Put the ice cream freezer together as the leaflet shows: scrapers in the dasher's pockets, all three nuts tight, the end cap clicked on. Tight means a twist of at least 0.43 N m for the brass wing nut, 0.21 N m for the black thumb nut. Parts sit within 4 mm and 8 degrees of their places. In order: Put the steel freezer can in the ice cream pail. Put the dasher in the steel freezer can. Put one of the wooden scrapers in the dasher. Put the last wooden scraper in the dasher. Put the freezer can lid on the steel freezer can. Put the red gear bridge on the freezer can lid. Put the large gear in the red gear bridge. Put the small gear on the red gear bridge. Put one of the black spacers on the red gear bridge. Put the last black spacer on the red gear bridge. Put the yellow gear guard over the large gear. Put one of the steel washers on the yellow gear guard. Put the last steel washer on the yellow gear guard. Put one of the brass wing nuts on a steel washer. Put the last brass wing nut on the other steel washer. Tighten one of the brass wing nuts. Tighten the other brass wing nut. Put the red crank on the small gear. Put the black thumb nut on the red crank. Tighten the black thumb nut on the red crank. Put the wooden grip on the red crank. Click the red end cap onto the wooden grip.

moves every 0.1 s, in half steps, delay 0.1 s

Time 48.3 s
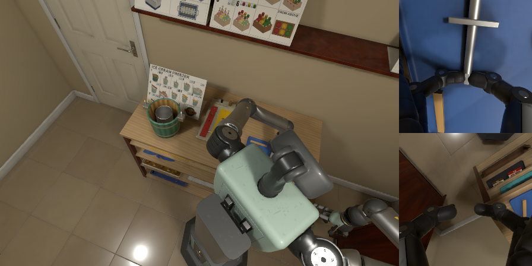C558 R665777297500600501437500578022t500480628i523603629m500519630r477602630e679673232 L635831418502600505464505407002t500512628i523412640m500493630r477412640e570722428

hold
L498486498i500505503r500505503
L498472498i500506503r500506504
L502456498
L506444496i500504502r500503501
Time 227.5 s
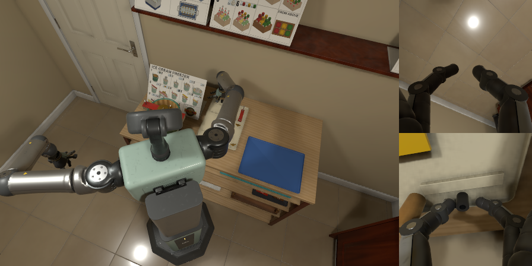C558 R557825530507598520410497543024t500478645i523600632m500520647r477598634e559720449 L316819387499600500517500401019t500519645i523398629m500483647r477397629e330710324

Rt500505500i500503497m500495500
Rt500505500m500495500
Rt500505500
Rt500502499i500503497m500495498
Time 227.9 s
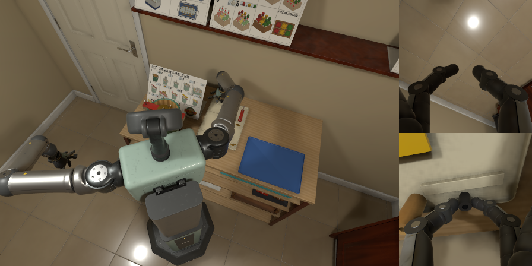C558 R557825530507598520410497543014t500483645i523599632m500515647r477598634e559720449 L316819387499600500517500401019t500519645i523398629m500483647r477397629e330710324

Rt500505498i500500499m500489496r500502498
Rt500507497i500497503m500486494r500498502
Ri500495504r500496503
Rt500509497i500495504m500487495r500495504
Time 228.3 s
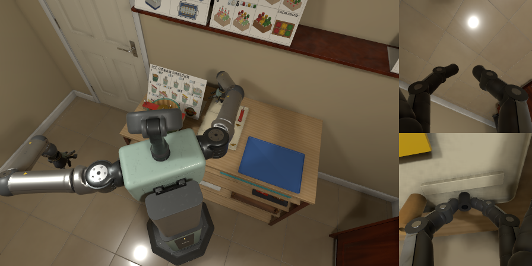C558 R557825530507598520410497543012t500483645i523595635m500513646r477595636e559720449 L316819387499600500517500401019t500519645i523398629m500483647r477397629e330710324

Ri500495504r500495503
Ri500496503r500495503
Ri500497502
Rr500494504
R502498498r500493504
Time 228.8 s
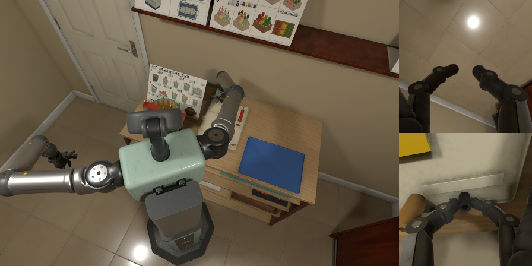C558 R557825530507598520410497543012t500483645i523590640m500513646r477589640e559720449 L316819387499600500517500401019t500519645i523398629m500483647r477397629e330710324

R502494498i500499501r500494503
R502490496i500498501r500498501
R502484496i500499501r500498501
R500478498r500497501
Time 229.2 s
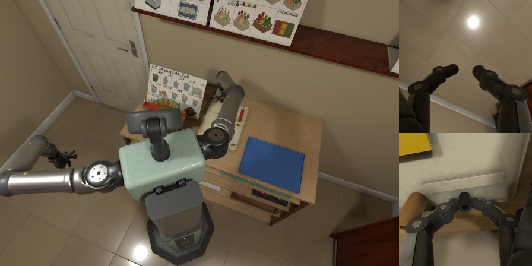C558 R558824530507598520410497543012t500483645i523587641m500513646r477583643e560719448 L316819387499600500517500401019t500519645i523398629m500483647r477397629e330710324

R500466498
R504452494500496500500e514466498
R520436470500484500500r500498501e556448479
R535426442500474500500e593438455
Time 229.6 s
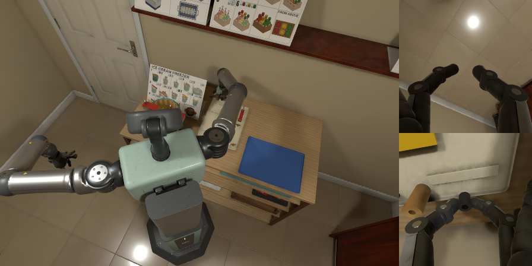C558 R558815529506598520408497540012t500483645i523587641m500513646r477579644e567711446 L316819387499600500517500401019t500519645i523398629m500483647r477397629e330709324

R537422424500468502500
R523420422498464502500
R495420426498464500500
R467422430498466500500
